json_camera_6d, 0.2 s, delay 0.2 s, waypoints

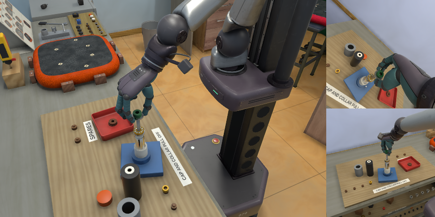R -70 16 721, -2 77 64, -86 32 -40, 27, tips 15 23 124, 24 64 126, 6 66 125, -10 42 57, -22 42 52. Camera 1478, 0 -76 -65
{"arm": {"position": [-0.070, 0.016, 0.721], "rotation": [0.509, 0.558, -0.656, -0.861, 0.316, -0.399], "gripper": 0.027, "thumb": [0.015, 0.023, 0.124], "index": [0.024, 0.064, 0.126], "middle": [0.006, 0.066, 0.125], "ring": [-0.010, 0.042, 0.057], "little": [-0.022, 0.042, 0.052]}}

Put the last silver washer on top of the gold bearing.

{"arm": {"position": [-0.071, 0.027, 0.730], "rotation": [0.516, 0.557, -0.650, -0.856, 0.321, -0.404], "gripper": 0.012, "thumb": [0.016, 0.031, 0.123], "index": [0.023, 0.059, 0.125], "middle": [0.006, 0.064, 0.124], "ring": [-0.010, 0.042, 0.057], "little": [-0.021, 0.042, 0.052]}}
